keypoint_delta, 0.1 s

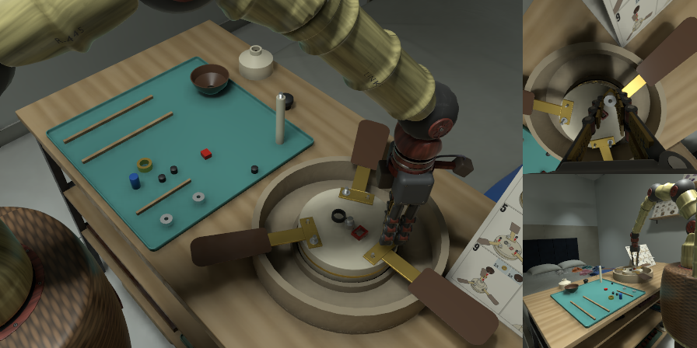R 224 756 550, 0 100 0, 2 0 -100, 23. Base. Camera 868, -1 74 67, 100 1 0

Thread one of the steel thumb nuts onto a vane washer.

R500506500500500478500500524 B500500500
